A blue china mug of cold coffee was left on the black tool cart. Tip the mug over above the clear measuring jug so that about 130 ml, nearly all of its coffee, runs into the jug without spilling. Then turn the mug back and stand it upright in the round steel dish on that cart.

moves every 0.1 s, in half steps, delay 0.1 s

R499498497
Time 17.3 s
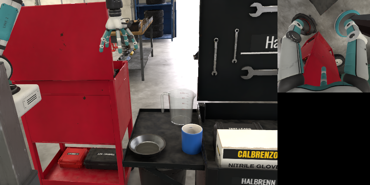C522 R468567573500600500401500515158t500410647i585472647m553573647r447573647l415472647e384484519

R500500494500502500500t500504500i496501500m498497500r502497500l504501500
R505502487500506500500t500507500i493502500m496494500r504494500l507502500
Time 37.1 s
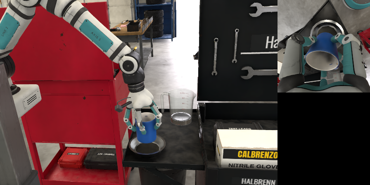C522 R497624470516599497521499598071t500457646i542487646m526536646r475535646l459487646e409497486

hold
hold
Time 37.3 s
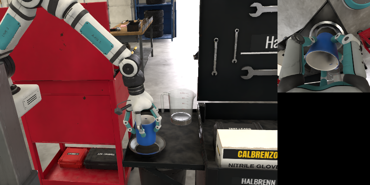C522 R496625470516599498522499598071t500457646i542487646m526536646r475535646l459487646e409498486

hold
hold
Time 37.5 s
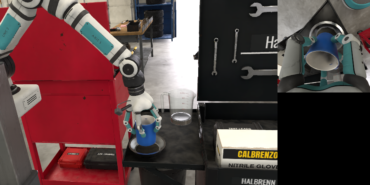C522 R496625470516599498522499598071t500457646i542487646m526536646r475535646l459487646e409498486

hold
R499496504
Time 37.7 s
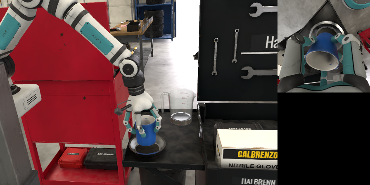C522 R496625470516599498522499598071t500457646i542487646m526536646r475535646l459487646e409498486

hold
R499496504
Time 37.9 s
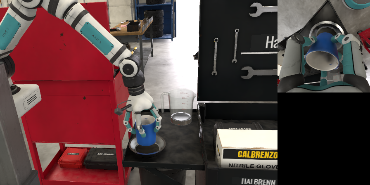C522 R496625470516599498522499598071t500457646i542487646m526536646r475535646l459487646e409498486

hold
hold
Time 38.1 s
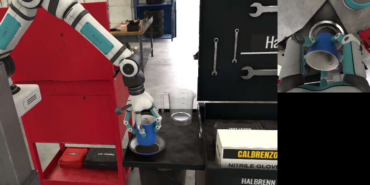C522 R497625470516599498522499598071t500457646i542487646m526536646r475535646l459487646e409498486

hold
hold
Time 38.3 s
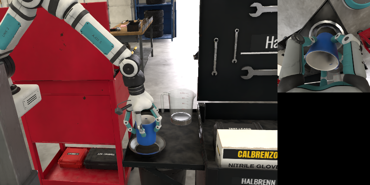C522 R497625470516599498522499598071t500457646i542487646m526536646r475535646l459487646e409498486

hold
hold
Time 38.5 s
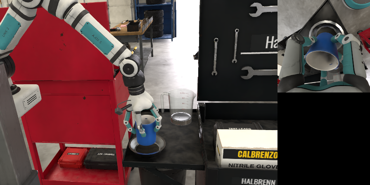C522 R497625470516599498522499598071t500457646i542487646m526536646r475535646l459487646e409498486

R497504501i468511486l529510488
R497514501
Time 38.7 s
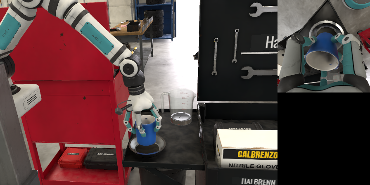C522 R497625470516599498522499598071t500457646i542487646m526536646r475535646l459487646e409498486

R497526501
R499534502
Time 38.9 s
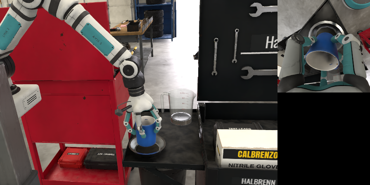C522 R496627470516599498522499598071t500457646i542487646m526536646r475535646l459487646e410499486

R499530502
R497520501
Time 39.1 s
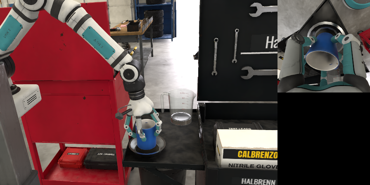C522 R497631470516599498522499598071t500457646i542487646m526536646r475535646l459487646e412500486

R497512501
R497508501
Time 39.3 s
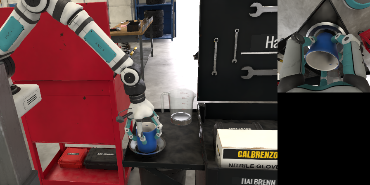C522 R497634470516599498522499598071t500457646i542487646m526536646r475535646l459487646e414502485

R497502501
hold
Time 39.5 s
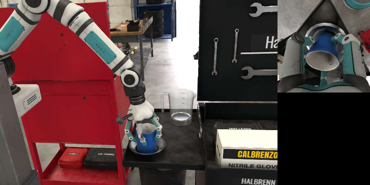C522 R497634470516599497522499598071t500457646i542487646m526536646r475535646l459487646e414502485

hold
R497496501
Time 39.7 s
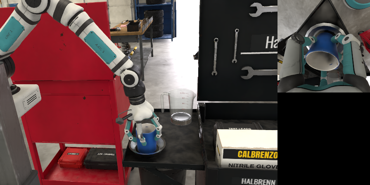C522 R497634470516599497522499598071t500457646i542487646m526536646r474535646l459487646e414502485

hold
hold
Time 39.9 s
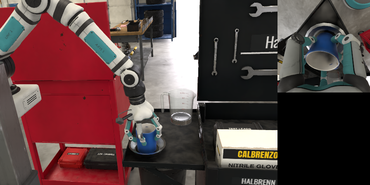C522 R496634470516599497522499598071t500457646i542487646m526536646r475535646l459487646e414502486

hold
R499500502t500517495i472508489m482478489r518479490l525509490
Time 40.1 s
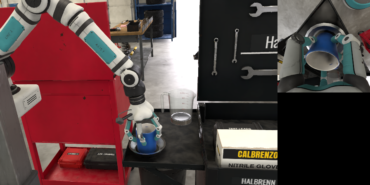C522 R496634470516599497522499598071t500457646i542487646m526536646r475535646l459487646e414502485

Rt500507498i488504497m492490497r508491497l511504497
Rt500499500i500500501m500500501r500500501l500500501
